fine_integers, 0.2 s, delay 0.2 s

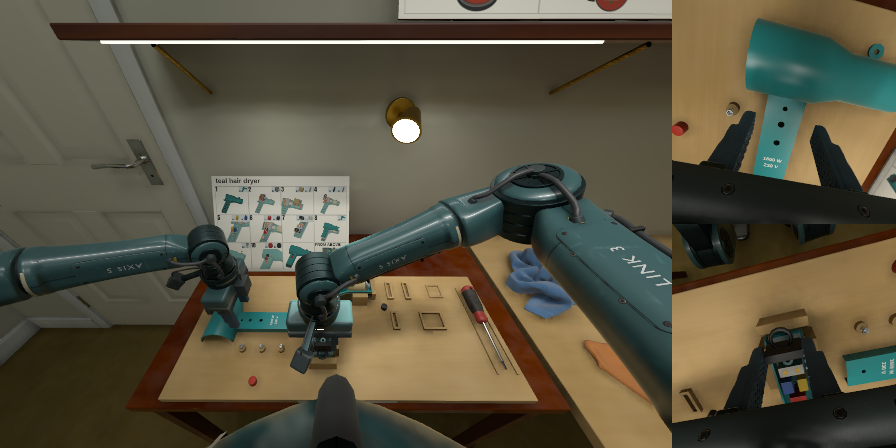R 326 28 815, 0 0 -100, 0 100 0, 35. L 409 231 801, 0 0 -100, 100 -1 0, 56. Base. Head 0 38. Camera 116 0 1289, 79 0 -61, 0 -100 0
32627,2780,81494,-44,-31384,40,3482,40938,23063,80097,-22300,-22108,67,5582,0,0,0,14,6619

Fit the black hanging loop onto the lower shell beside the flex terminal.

32611,2791,79974,-47,-31390,27,0,40910,23044,80086,-22300,-22108,66,5582,0,1,0,19,6620
